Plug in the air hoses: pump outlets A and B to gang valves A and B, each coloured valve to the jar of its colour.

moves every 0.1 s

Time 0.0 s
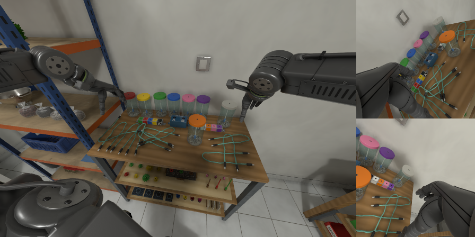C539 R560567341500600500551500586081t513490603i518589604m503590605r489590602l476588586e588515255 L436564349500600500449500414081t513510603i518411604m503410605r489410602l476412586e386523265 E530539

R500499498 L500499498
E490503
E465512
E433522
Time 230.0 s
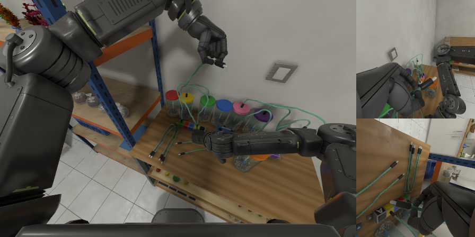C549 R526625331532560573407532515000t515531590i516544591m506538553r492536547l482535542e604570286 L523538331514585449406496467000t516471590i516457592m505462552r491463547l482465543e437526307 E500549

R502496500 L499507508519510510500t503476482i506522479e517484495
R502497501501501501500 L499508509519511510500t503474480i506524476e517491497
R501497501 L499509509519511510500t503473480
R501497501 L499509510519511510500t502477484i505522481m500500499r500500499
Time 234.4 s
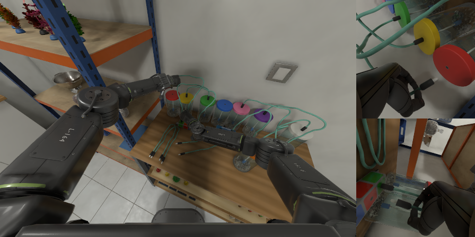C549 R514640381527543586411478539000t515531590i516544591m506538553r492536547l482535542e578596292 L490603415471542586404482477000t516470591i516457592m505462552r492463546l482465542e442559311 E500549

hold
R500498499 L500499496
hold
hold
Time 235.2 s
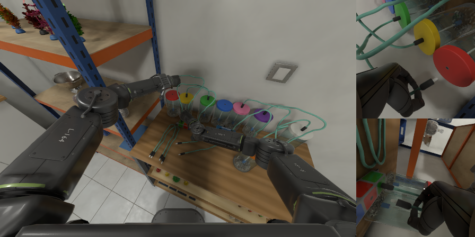C549 R514640381527542586411478539000t515531590i516544591m506538553r492536547l482535542e578596291 L490603415471541586404482477000t516470591i516457592m505462552r492463546l482465542e442559311 E500549

R501511498508500496500 L500506495505500494500
R501516498509500495500 L499508496506500493500
R500517498507500495500 L499511496506500493500
R499516497505500497500 L499512496506500494500
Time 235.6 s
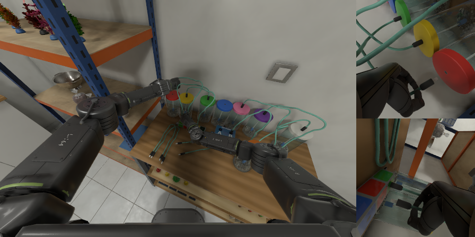C549 R514645381529532590409479537000t515531590i516544591m506538553r492536547l482535542e575600289 L490607414474538589403491476000t516470591i516457592m505462552r492463546l482465542e439567310 E500549

R500510498 L499513497505500495500t501483490i504517487
L499512497
L499508498502500498500t501485491i504516488
hold
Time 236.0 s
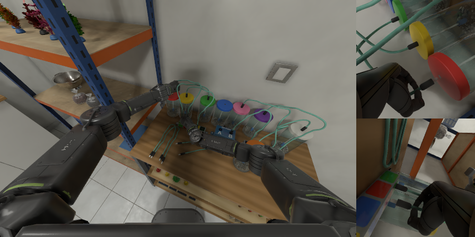C549 R514647380530530591409479537000t515531590i516544591m506538553r492536547l482535542e573602289 L490610414476536590403496476000t516471591i516457592m505462552r492463546l482465542e438574308 E500549

hold
Li504516489
hold
hold
hold
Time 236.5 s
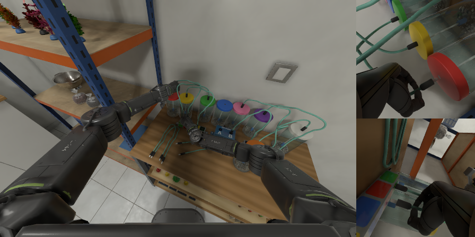C549 R514647380530530590409479537000t515531590i516544591m506538553r492536547l482535542e573602289 L490611414476535590403496476000t516471591i516457592m505462552r492463546l482465542e439575308 E500549

hold
L500499498
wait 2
R499500499 L501499499
R499501499 L501501499
R499503498 L501503499
R500504498 L500505499
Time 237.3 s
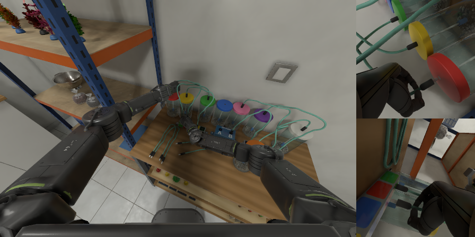C549 R514647381530530591409479537000t515531590i516544591m506538553r492536547l482535542e573602289 L490611415476535590403496476000t516471591i516457592m505462552r492463546l482465542e440575308 E500549

R500505498 L500505498
R500505499 L500505498
R500504499 L500504498
hold
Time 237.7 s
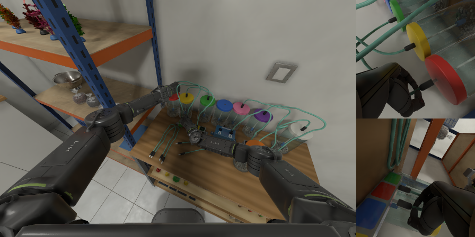C549 R514649381530530591409479537000t515531590i516544591m506538553r492536547l482535542e572603289 L490613415476535590403496476000t516471591i516457592m505462552r492463546l482465542e441576308 E500549

Lt501482489i504518486
Lt502479486i505520483
L499501499t503477484i506522480
Lt503474481i506524477
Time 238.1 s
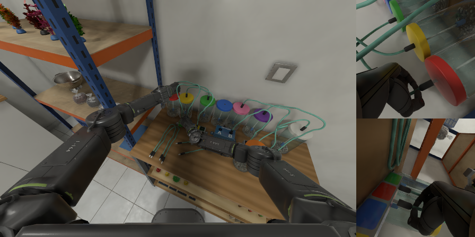C549 R514649381530530591409479537000t515531590i516544591m506538553r492536547l482535542e571603289 L491613415476535590403496476000t516470591i516457592m505462552r492463546l482465542e441576309 E500549

Lt504472478i507525474
R499501499 L498501499t504472477i507526473
R499501500 L497501498
R499508501 L496507499
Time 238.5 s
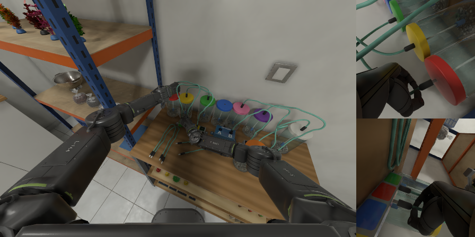C549 R514649381530530591409479537000t515531590i516544591m506538553r492536547l482535542e571603289 L490613415476535590403496476000t516469590i516456592m505462552r492463547l482465542e441576309 E500549

R500518501 L496517500
R501523501 L497521500
L497518501
R501511500 L498511501
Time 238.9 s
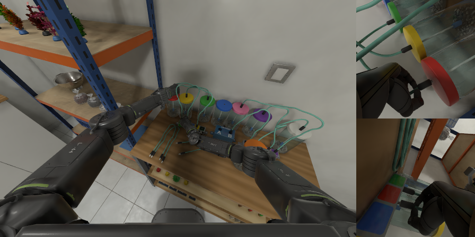C549 R514652384530529591409478537000t515532589i516545591m506538553r492536547l482535542e568605292 L490615417476534591403497476000t516469590i516455592m505462552r492463547l481465542e443579311 E500549

R500500501 L500502503
R500496501e510496502 L500498503
R501497501t504522485 L499498503
R501498500 L499499501
